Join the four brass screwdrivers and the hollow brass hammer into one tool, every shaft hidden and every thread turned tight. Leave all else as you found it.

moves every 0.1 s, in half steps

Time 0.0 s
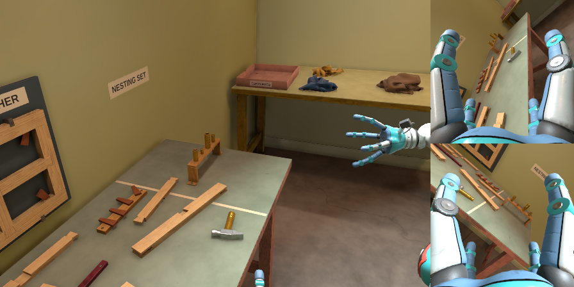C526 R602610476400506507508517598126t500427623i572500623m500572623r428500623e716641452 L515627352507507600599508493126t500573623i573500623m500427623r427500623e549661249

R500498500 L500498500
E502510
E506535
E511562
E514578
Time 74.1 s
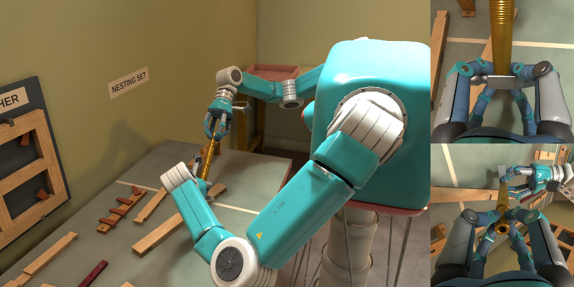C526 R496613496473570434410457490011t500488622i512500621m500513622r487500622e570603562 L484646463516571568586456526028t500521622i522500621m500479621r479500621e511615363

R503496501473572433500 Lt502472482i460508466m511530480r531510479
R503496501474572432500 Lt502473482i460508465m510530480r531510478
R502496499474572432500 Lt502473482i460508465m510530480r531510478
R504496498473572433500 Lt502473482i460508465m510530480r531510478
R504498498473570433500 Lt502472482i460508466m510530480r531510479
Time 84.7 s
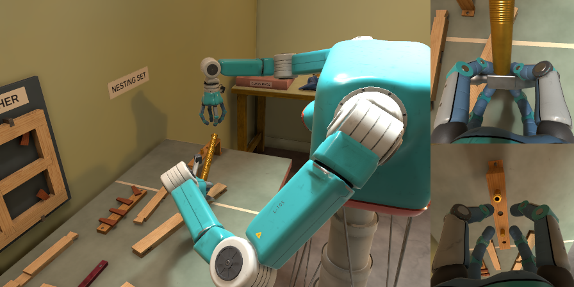C526 R495629565501600498531498405033t500476623i523500623m500523623r476500623e567579574 L484646463516572568586456526028t500521621i521500621m500479621r479500621e510615363

R501548515507486501500 Lt502473482i461508466m510530480r531510478
R504540503503496501500 Lt502473482i461508466m510530480r531510478
R504526498 Lt502473482i461508466m510530480r531510478
R503512496 Lt502473482i461508466m510530479r531510478
Lt502473482i461508466m510530479r531510478
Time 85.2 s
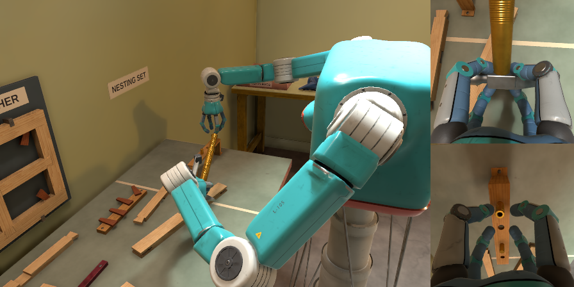C526 R495637566500600500534500406033t500476623i523500623m500523623r476500623e567583573 L484646463516572568586456526028t500521621i521500621m500479621r479500621e510615363

Lt502473482i461508466m510530480r531510478
Lt502473482i461508466m510530480r531510478
Lt502473482i461508466m510530480r531510478
R500502500 Lt502473482i461508466m510530479r531510478
R498506501 Lt502473482i461508466m510530479r531510478
R496514500 Lt502473482i461508466m510530479r531510478
R497520499 Lt502473482i461508466m510530480r531510478
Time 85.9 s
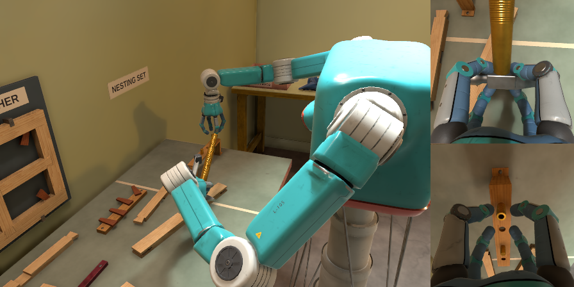C526 R494640566500600500534500406033t500476623i523500623m500523623r476500623e566584572 L484646463516572568586456526028t500521621i521500621m500479621r479500621e510615363

R499522498 Lt502473482i461508466m510530479r531510478
R502520499 Lt502473482i461508466m510530479r531510478
R502516499 Lt502473482i461508466m510530479r531510478
R502512499 Lt502473482i461508466m510530479r531510478
Lt502473482i461508466m510530479r531510478
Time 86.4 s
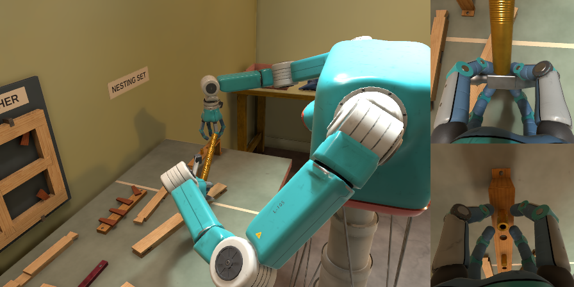C526 R493646566500600500534500406033t500476623i523500623m500523623r476500623e566586570 L484646463516572568586456526028t500521621i521500621m500479621r479500621e510615363

Lt502473482i461508466m510530479r531510478
Lt502473482i461508466m510530479r531510478
R502498499 Lt502473482i461508466m510530479r531510478
Rt500502500i499500500m500497500r502500500 Lt502473482i461508466m510530479r531510478
Rt500510500i491500500m500489500r510500500 Lt502473482i461508466m510530479r531510478
Rt500511500i490500500m500488500r511500500 Lt502473482i461508466m510530479r531510478
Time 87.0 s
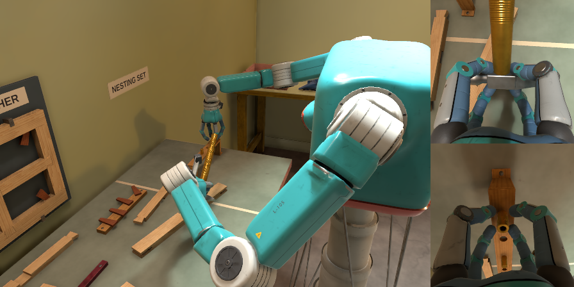C526 R493646566500600500534500406023t500482623i519500623m500518624r480500623e566586570 L484646463516572568586456526028t500521621i521500621m500479621r479500621e510615363

Rt500511500i489500500m500491499r512500500 Lt502473482i461508466m510530479r531510478
Rt500505500i496500500m500494499r505500500 Lt502473482i461508466m510530479r531510478
Rt500500499i495500500m500499500r505500500 Lt502473482i461508466m510530479r531510478
Rt500506496i491500495m500489494r509500495 Lt502473482i461508466m510530479r531510478
Rt500515491i480500487m500478486r520500487 Lt502473482i461508466m510530479r531510478
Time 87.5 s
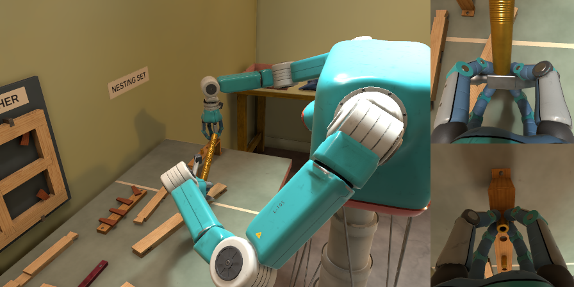C526 R493646566500600500534500406010t500488622i512500623m500512623r489500623e566586570 L484646463516572568586456526028t500521621i521500621m500479621r479500621e510615363

Rt500521486i472500478m500470477r528500478 Lt502473482i461508466m510530479r531510478
R502490499t500517490i478500485m500476484r522500485 Lt502473482i461508466m510530479r531510478
R502484499t500514492i481500488m500479487r519500488 Lt502473482i461508466m510530479r531510478
R502470499 Lt502473482i461508466m510530479r531510478
R502454499 Lt502473482i461508466m510530479r531510478
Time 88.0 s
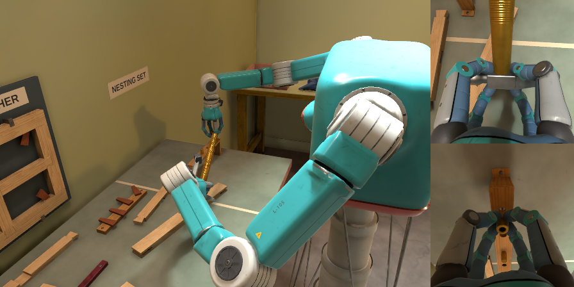C526 R493642566500600500534500406009t500489622i511500622m500511622r489500622e566585571 L484646463516572568586456526028t500521621i521500621m500479621r479500621e510615363

R502440495498496501500 Lt502473482i461508466m510530479r531510478
R506434488495490503500 Lt502473482i461508466m510530479r531510478
R508430470487476506500 Lt502473482i461508466m510530479r531510478
R512430450479460512500 Lt502473482i461508466m510530479r531510478
R517432434474446519500 Lt502473482i461508466m510530479r531510478
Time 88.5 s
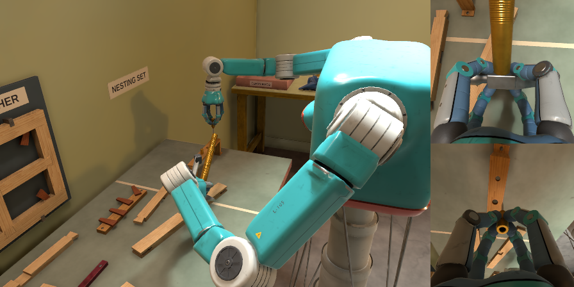C526 R495624557495599488555493417009t500489622i511500622m500511622r489500622e569580575 L484646463516572568586456526028t500521621i521500621m500479621r479500621e510615363

R519434429471440523500t500515491i480500487m500478486r521500487 Lt502473482i461508466m510530479r531510478
R519434424473438526500t500517489i477500484m500475483r523500484 Lt502473482i461508466m510530479r531510478
R518434423473440531500t500519487i474500482m500472480r526500481 Lt502473482i461508466m510530479r531510478
R518434423475442536500t500520487i473500481m500471479r527500480 Lt502473482i461508466m510530479r531510478
R519434424477442540500 Lt502473482i461508466m510530479r531510478
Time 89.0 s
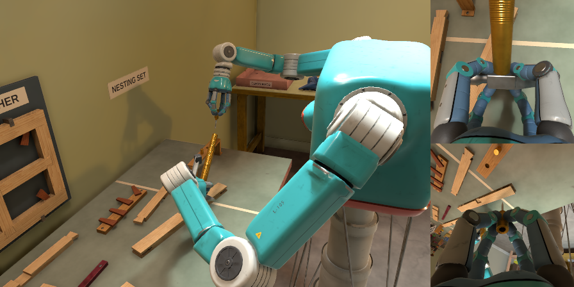C526 R499608538484591461591498458008t500489622i511500622m500511622r489500622e575581579 L484646463516572568586456526028t500521621i521500621m500479621r479500621e510615363

R519434424479444543500 Lt502473482i461508466m510530479r531510478
R518436423479446545500 Lt502473482i461508466m510530479r531510478
R517446428481452544500 Lt502473482i461508466m510530479r531510478
R515456433484460541500t500519488i475500482m500473480r525500481 Lt502473482i461508466m510530479r531510478
R507482446489474528500t500517490i477500485m500475483r523500484 Lt502473482i461508466m510530479r531510478
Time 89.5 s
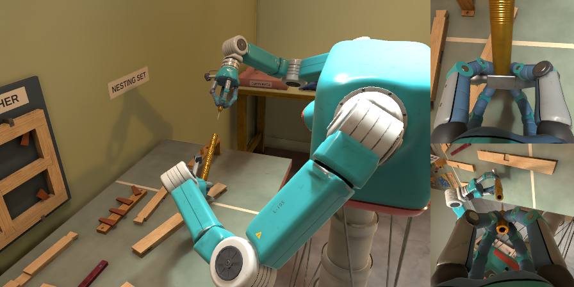C526 R504592516474571435593537503008t500489622i511500622m500511622r490500622e577587577 L484646463516572568586456526028t500521621i521500621m500479621r479500621e510615363

R499508461493488514500t500514492i481500488m500479487r519500488 Lt502473482i461508466m510530479r531510478
R497520475498496505500 Lt502473482i461508466m510530479r531510478
R499516485 Lt502473482i461508466m510530479r531510478
R500508491 Lt502473482i461508466m510530479r531510478
Lt502473482i461508466m510530479r531510478
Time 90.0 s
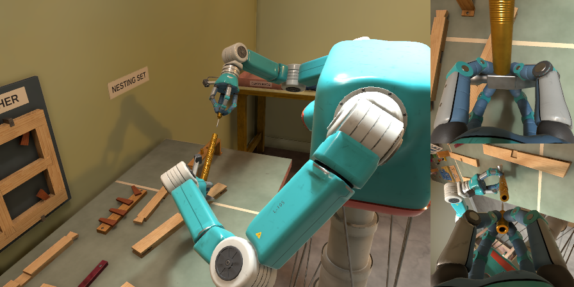C526 R503597511474569433591540506009t500489622i511500622m500511622r489500622e576591575 L484646463516572568586456526028t500521621i521500621m500479621r479500621e510615363

Lt502473482i461508466m510530479r531510478
Lt502473482i461508466m510530479r531510478
Lt502473483i461508466m510530479r531510478
R502500499 Lt502473483i461508466m510530479r531510478
R501506497498500501500 Lt502473482i461508466m510530479r531510478
R499512494496498502500 Lt502473482i461508466m510530479r531510478
R498514492496498502500 Lt502473482i461508466m510530479r531510478
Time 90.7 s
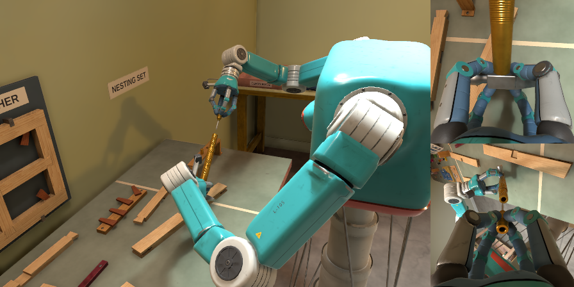C526 R502598511474568432591541505009t500489622i511500622m500511622r489500622e577593574 L484646463516572568586456526028t500521621i521500621m500479621r479500621e510615363

R498514487 Lt502473482i461508466m510530479r531510478
R499514485 Lt502473482i461508466m510530479r531510478
R498514481 Lt502473482i461508466m510530479r531510478
R495518476 Lt502473482i461508466m510530479r531510478
R493518477 Lt502473482i461508466m510530479r531510478
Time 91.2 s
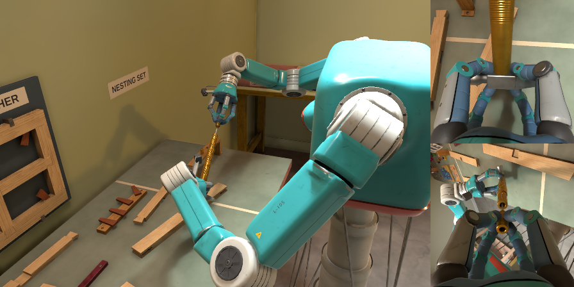C526 R501603506474568431591541505009t500489622i511500622m500511622r489500622e576596572 L484646463516572568586456526028t500521621i521500621m500479621r479500621e510615363

R495516480 Lt502473483i461508466m510530479r531510478
R497510488 Lt502473483i461508466m510530479r531510478
R499504494 Lt502473482i461508466m510530479r531510478
Lt502473482i461508466m510530479r531510478
Lt502473482i461508466m510530479r531510478
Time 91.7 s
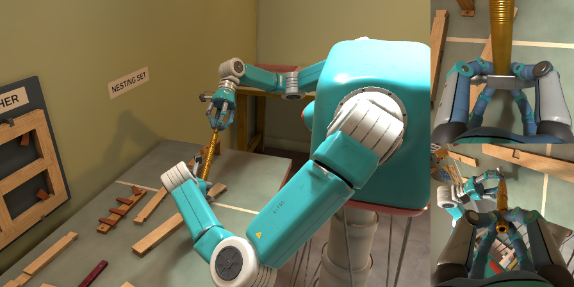C526 R499607503474568431591541505009t500489622i511500622m500511622r489500622e574597570 L484646463516572568586456526028t500521622i521500621m500479621r479500621e510615363

Lt502473483i461508466m510530479r531510478
Lt502473483i461508466m510530479r531510478
Lt502473483i461508467m510530480r531510478
R503498496497506495500 Lt502473482i461508466m510530479r531510478
R503498496493514486500 Lt502473482i461508466m510530479r531510478
R501498497488530470500 Lt502473482i461508466m510530479r531510478
R501498497483544455500 Lt502473483i461508467m510530480r531510478
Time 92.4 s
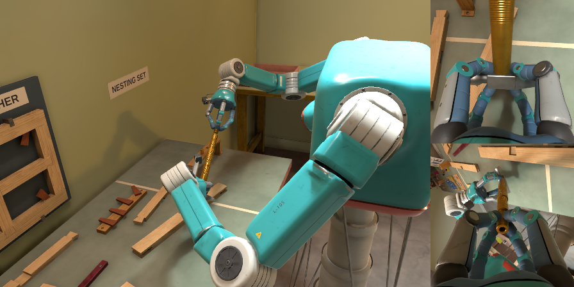C526 R499607503473567431596525487009t500489622i511500622m500511622r489500622e574598570 L484646463516572568586456526028t500521622i521500621m500479621r479500621e510615363

R501500497480554443500 Lt502473483i461508467m510530480r531510478
R501500497478560440500 Lt502473483i461508466m510530479r531510478
R501498497477562438500 Lt502473483i461508466m510530479r531510478
R503498496477562438500 Lt502473483i461508467m510530480r531510478
R503498496476562436500 Lt502473483i461508467m510530480r531510478
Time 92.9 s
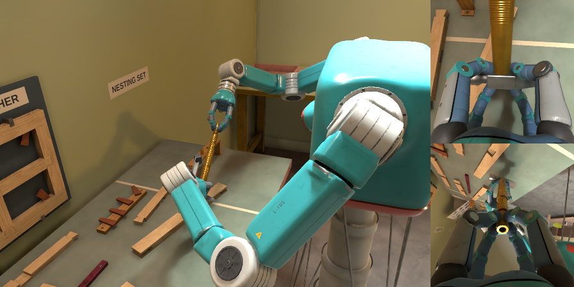C526 R499607502473568431571465438009t500489622i511500622m500511622r489500622e574598569 L484646463516572568586456526028t500521622i521500621m500479621r479500621e510615363

R503498496474562437500 Lt502473483i461508467m510530480r531510478
R501498497474562437500t500517489i478499485m500476484r521499485 Lt502473483i461508466m510530479r531510478
R502498499476562436500t500519488i476499483m500474482r524499483 Lt502473483i461508466m510530479r531510478
R501498497476562436500t500520486i473499480m500471478r526499480 Lt502473483i461508467m510530480r531510478
R501498497477562438500i473499480 Lt502473483i461508467m510530480r531510478
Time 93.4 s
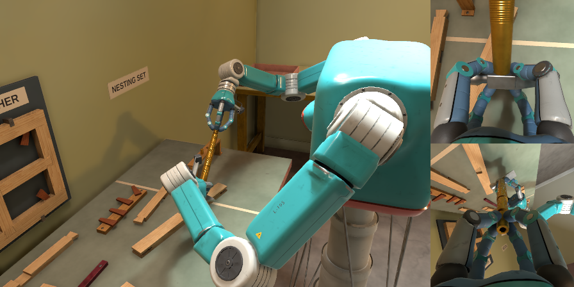C526 R499607502473567431495428431008t500490622i511500622m500511622r490500622e574599569 L484646463516572568586456526028t500521622i521500621m500479621r479500621e510615363

R501498497477562438500t500518488i476499483m500474481r524499483 Lt502473483i461508467m510530480r531510478
R503498496476562436500t500520487i473499481m500471479r526499481 Lt502473483i461508466m510530479r531510478
R503498496476562436500r526499481 Lt502473483i461508466m510530479r531510478
R501498497474562437500r526499481 Lt502473483i461508467m510530480r531510478
R502498499474562437500t500520486i473499480r526499481 Lt502473483i461508467m510530480r531510478
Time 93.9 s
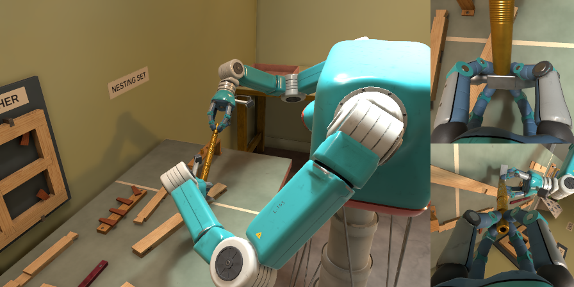C526 R499607502474567431429438467008t500490622i511500622m500511622r490500622e574599568 L484646463516572568586456526028t500521622i521500621m500479621r479500621e510615363

R502498499476562436500 Lt502473483i461508467m510530480r531510478
R501498497477562438500 Lt502473483i461508466m510530479r531510478
R501496497477562438500 Lt502473483i461508466m510530479r531510478
R503498496476562436500 Lt502473483i461508467m510530480r531510478
R501498497476562436500 Lt502473483i461508467m510530480r531510478
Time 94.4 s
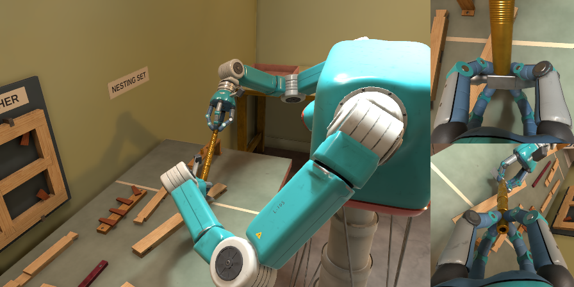C526 R499607502474567431406497533008t500490622i511500622m500511622r490500622e574600568 L484646463516572568586456526028t500521622i521500621m500479621r479500621e510615363

R502498499476562436500 Lt502473483i461508467m510530480r531510478
R502498499477562438500 Lt502473483i461508466m510530479r531510478
R503498496477562438500 Lt502473483i461508466m510530479r531510478
R503498496475562439500 Lt502473483i461508467m510530480r531510478
R501498497475562439500 Lt502473483i461508467m510530480r531510478
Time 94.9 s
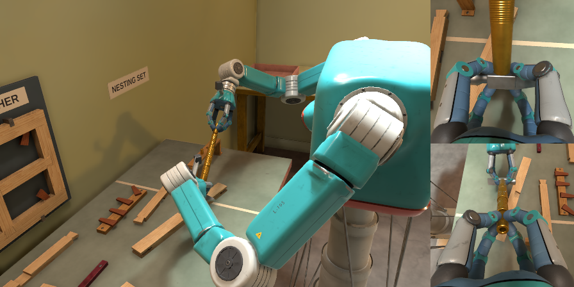C526 R499607502473567431455554570008t500490622i511500622m500511622r490500622e574600567 L484646463516572568586456526028t500521622i521500621m500479621r479500621e510615363

R502498499476562436500 Lt502473483i461508467m510530480r531510478
R502498499476562436500 Lt502473483i461508466m510530479r531510478
R501498497476564436500 Lt502473483i461508466m510530479r531510478
R503498496476564436500 Lt502473483i461508467m510530480r531510478
R503498496476560441500 Lt502473483i461508467m510530480r531510478
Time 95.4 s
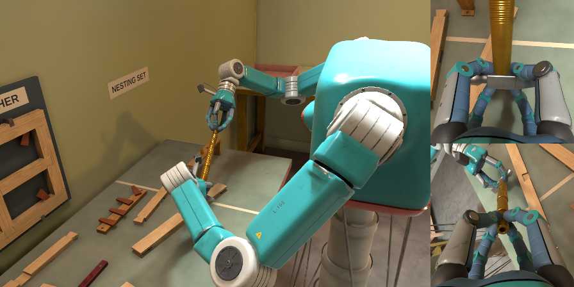C526 R499607502473567431536573558008t500490622i511500622m500511622r490500622e574601567 L484646463516572568586456526028t500521622i521500621m500479621r479500621e510615363

R501498497484538461500 Lt502473483i461508467m510530480r531510478
Lt502473483i461508466m510530479r531510478
R502498499499502498500 Lt502473483i461508466m510530479r531510478
Lt502473483i461508467m510530480r531510478
Rt500516490i478500485m500476484r521500486 Lt502473483i461508467m510530480r531510478
R503498496502496504500t500507497i491500496m500490495r509500496 Lt502473483i461508467m510530480r531510478
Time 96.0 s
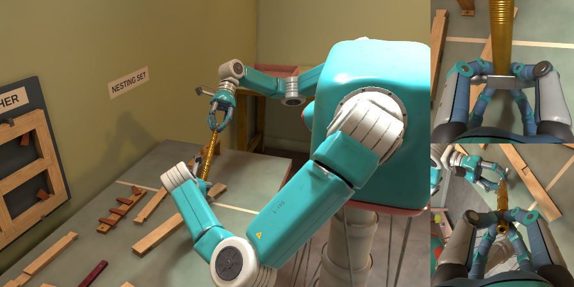C526 R499607502473567431551571549008t500490622i511500622m500511622r490500622e574602566 L484646463516572568586456526028t500521622i521500621m500479621r479500621e510615363

R503498496503492507500t500499500i501500500m500501500r499500500 Lt502473483i461508466m510530479r531510478
R502498499509482518500t500498500i502500500m500502500r498500500 Lt502473483i461508467m510530479r531510478
R502500499513470532500t500497500i503500500m500503500r497500500 Lt502473483i461508467m510530479r531510478
R502498499519452549500t500496500i503500500m500503500r497500500 Lt502473483i461508467m510530480r531510478
R502496499524438564500t500494500i506500500m500506500r493500500 Lt502473483i461508467m510530480r531510478
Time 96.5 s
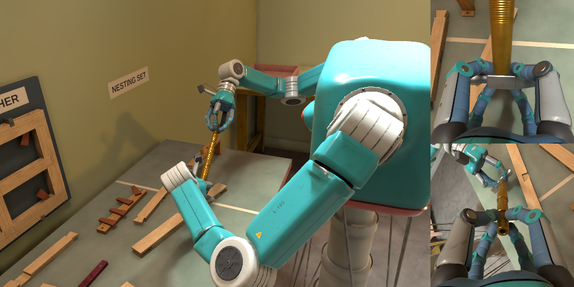C526 R499608502474568431519574565016t500486623i515500622m500515623r486500623e574601567 L484646463516572568586456526028t500521622i521500621m500479621r479500621e510615363

R503496501525432570500t500495500 Lt502473482i461508466m510530479r531510477
R504496500526430569500t500496500 Lt502473482i461508466m510530479r531510477
R503496501527430571500i502500501r498500501 Lt502473483i461508467m510530480r531510478
R503496501527430571500 L501494497t502473483i461508467m510530480r531510478
R503496501527430571500 Lt502473483i461508467m510530480r531510478
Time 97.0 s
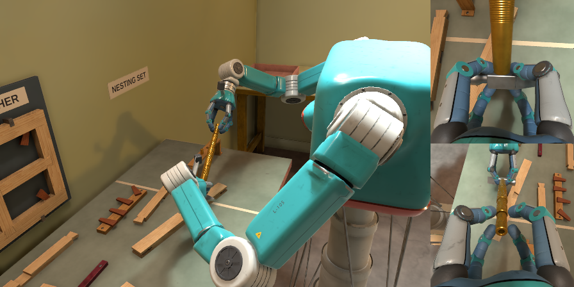C526 R499607503474567431433539564026t500480623i520500623m500520623r480500623e574600568 L484646463516572568586456526028t500521622i521500621m500479621r479500621e510615363

R503496501527430571500 Lt502473482i461508466m510530479r531510477
R503496501527430571500 Lt502473482i461508466m510530479r531510477
R503496501525430572500 Lt502473483i461508467m510530480r531510478
R502496499525430572500 Lt502473483i461508467m510530480r531510478
R502498499527432571500 Lt502473483i461508467m510530480r531510478
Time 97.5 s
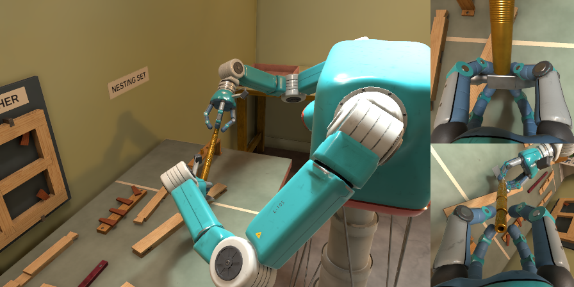C526 R499607503473567431405469507026t500480623i520500623m500520623r480500623e574599568 L484646463516572568586456526028t500521622i521500621m500479621r479500621e510615363

R504498498527432571500 Lt502473482i461508466m510530479r531510477
R504496498527430571500 Lt502473482i461508466m510530479r531510477
R502496499527430571500 Lt502473483i461508467m510530480r531510478
R502496499527430571500 Lt502473483i461508467m510530480r531510478
R502496499527430571500 Lt502473483i461508467m510530480r531510478
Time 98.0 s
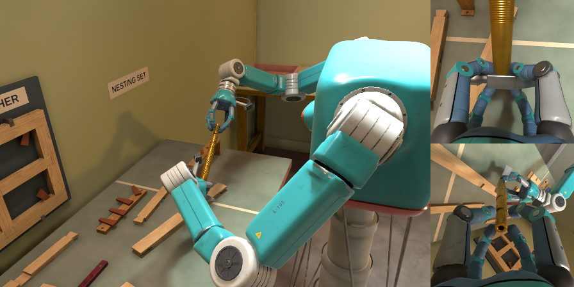C526 R499607503473567431460427444026t500480623i520500623m500520623r480500623e574599569 L484646463516572568586456526028t500521622i521500621m500479621r479500621e510615363

R502496499527430571500 Lt502473482i461508466m510530479r531510477
R502498499527430571500 Lt502473482i461508466m510530479r531510477
R502498499527430571500 Lt502473483i461508467m510530480r531510478
R502498499528430573500 Lt502473483i461508467m510530480r531510478
R504496500527430571500 Lt502473483i461508467m510530480r531510478
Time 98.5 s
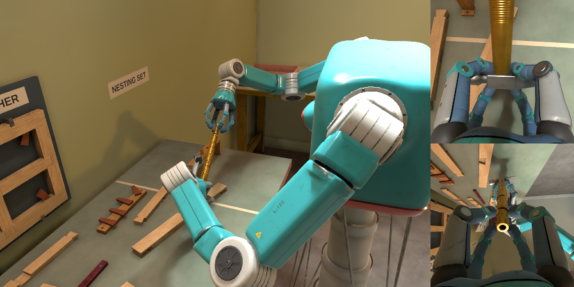C526 R499607503473567431551449431026t500480623i520500623m500520623r480500623e574598569 L484646463516572568586456526028t500521622i521500621m500479621r479500621e510615363

R504496500526430569500 Lt502473482i461508466m510530479r531510477
R502498499525430572500 Lt502473482i461508466m510530479r531510477
R502498499525432572500 Lt502473483i461508467m510530480r531510478
R502498499527432571500 Lt502473483i461508467m510530480r531510478
R502496499527430571500 Lt502473483i461508467m510530480r531510478
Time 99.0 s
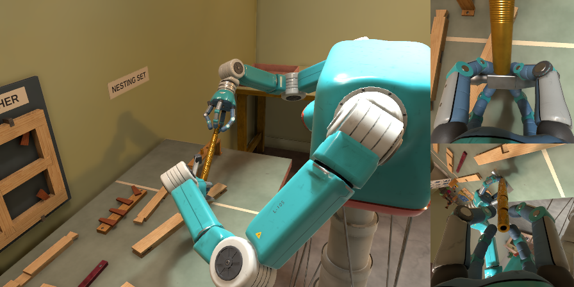C526 R499607503473567431596515478026t500480623i520500623m500520623r480500623e574598570 L484646463516572568586456526028t500521622i521500621m500479621r479500621e510615363

R502496499526434568500 Lt502473483i461508467m510530480r531510478
R504498498517456545500 Lt502473482i461508466m510530479r531510477
R504498500 Lt502473482i461508466m510530479r531510477
Lt502473483i461508467m510530480r531510478
R502496499500500500500 Lt502473483i461508467m510530480r531510478
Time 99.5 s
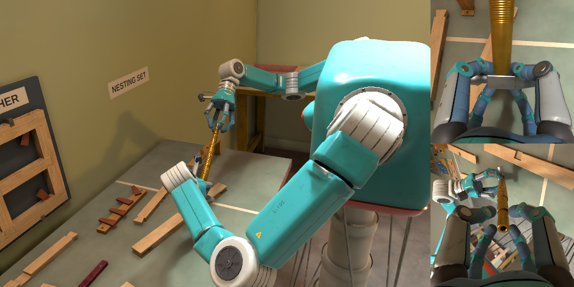C526 R499607503474567431587547512026t500480623i520500623m500520623r480500623e574598570 L484646463516572568586456526028t500521622i521500621m500479621r479500621e510615363

Rt500502501i497500500m500497500r504500500 Lt502473483i461508467m510530480r531510478
R502498499499502498500t500510501i490500500m500490500r505500500 Lt502473483i461508467m510530480r531510478
R503498501498506496500i494500500r506500500 Lt502473483i461508467m510530480r531510478
R503498501496510491500t500506500i494500500m500495500r506500500 Lt502473483i461508467m510530480r531510478
R503496501494518483500i495500500m500498500r506500500 Lt502473483i461508467m510530480r531510478
R502496499486538460500t500506497i493500497m500493496r506500497 Lt502473482i461508466m510530479r531510478
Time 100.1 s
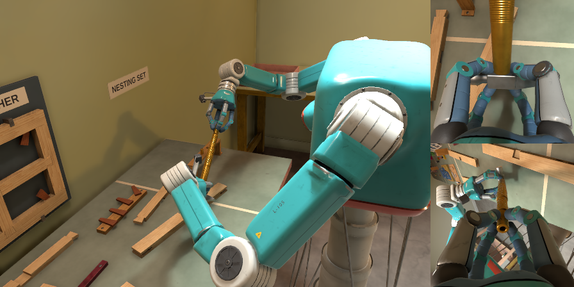C526 R499607503473567431592540504013t500488624i513500624m500514624r487500624e575598570 L484646463516572568586456526028t500521622i521500621m500479621r479500621e510615363

R503498496477560438500t500513492i483500489m500481489r515500490 Lt502473482i461508466m510530479r531510478
R503498496472572427500t500518489i476500483m500474483r522500484 Lt502473483i461508467m510530480r531510478
R502498499471574425500t500516490i479500486m500476485r520500487 Lt502473483i461508467m510530480r531510478
R502496499471574425500t500519488i475500482m500472480r524500483 Lt502473483i461508467m510530480r531510478
R502496499473574424500t500520487i474500481m500471479r525500482 Lt502473483i461508467m510530480r531510478
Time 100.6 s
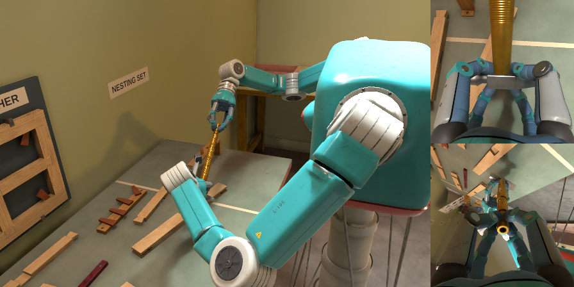C526 R499608503473567431583480449009t500490623i511500622m500512623r489500622e575598569 L484646463516572568586456526028t500521622i521500621m500479621r479500621e510615363

R502496499472574423500i473500480m500470478 Lt502473483i461508467m510530480r531510478
R502496499470574423500 Lt502473483i461508467m510530480r531510478
R504496498471574425500 Lt502473483i461508467m510530480r531510478
R504496498473576424500 Lt502473483i461508467m510530480r531510478
R502496499473574424500 Lt502473483i461508467m510530480r531510478
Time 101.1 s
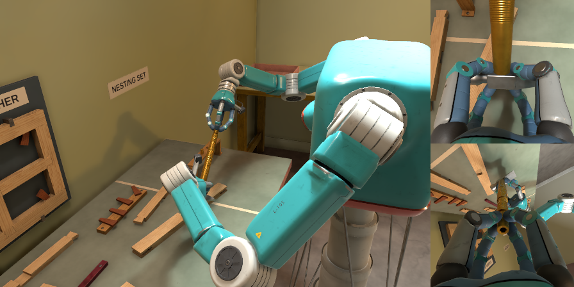C526 R499608503473567431491427432008t500490623i511500622m500512623r489500622e574599569 L484646463516572568586456526028t500521622i521500621m500479621r479500621e510615363

R502496499471574425500t500519487i474501481m500471479r524501483 Lt502473483i461508467m510530480r531510478
R502496499471574425500 Lt502473482i461508466m510530479r531510478
R502496499471574425500 Lt502473482i461508466m510530479r531510478
R502496499471574425500 Lt502473483i461508467m510530480r531510478
R502498499471574425500i474501481m500470478r524501483 Lt502473483i461508467m510530480r531510478
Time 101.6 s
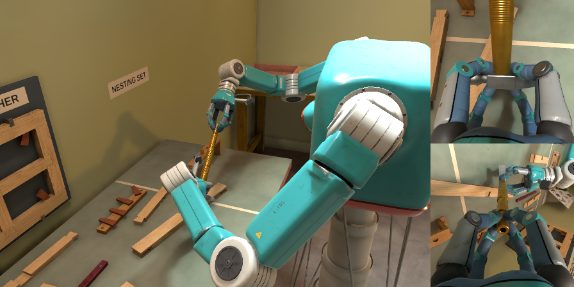C526 R499608503473567431418447480008t500490623i511500622m500512623r489500622e574599569 L484646463516572568586456526028t500521622i521500621m500479621r479500621e510615363

R503498501472574423500 Lt502473483i461508467m510530480r531510478
R503496501472574423500 Lt502473482i461508466m510530479r531510478
R502496499471574425500 Lt502473482i461508466m510530479r531510478
R502496499471574425500 Lt502473482i461508466m510530479r531510478
R504496498473574424500i474501480r524501483 Lt502473483i461508467m510530480r531510478
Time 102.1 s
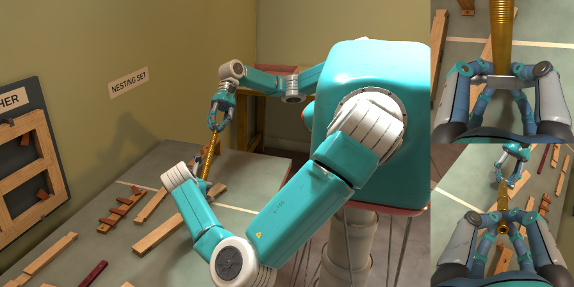C526 R499608503474567431415518549008t500490623i511500622m500512623r489500622e574600568 L484646463516572568586456526028t500521622i521500621m500479621r479500621e510615363

R502498499473574424500i474501480r524501483 Lt502473483i461508467m510530480r531510478
R502498499471574425500i474501480m499470477r524501483 Lt502473483i461508467m510530480r531510478
R503498501471574425500i474501481r525501483 Lt502473482i461508466m510530479r531510478
R504496500473574424500t500520487i473501481m499469477r525501483 Lt502473482i461508466m510530479r531510478
R504496498474572426500i473501480r525501482 Lt502473482i461508466m510530479r531510478
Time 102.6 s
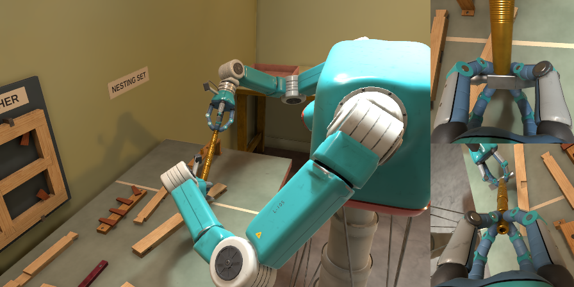C526 R499608503474567431506573569008t500490623i511500622m500512623r489500622e574601568 L484646463516572568586456526028t500521622i521500621m500479621r479500621e510615363

R502496499482546453500i473501480m499470477r525502482 Lt502473483i461508467m510530480r531510478
R502496499492518484500i473502480m499470477r525502483 Lt502473483i461508467m510530480r531510478
Ri474502481m499470478r524502483 Lt502473483i461508467m510530480r531510478
R502496499500500500500i474502481m499470478r524502484 Lt502473482i461508466m510530479r531510478
Rt500519487i474502481m499470478r524502484 Lt502473482i461508466m510530479r531510478
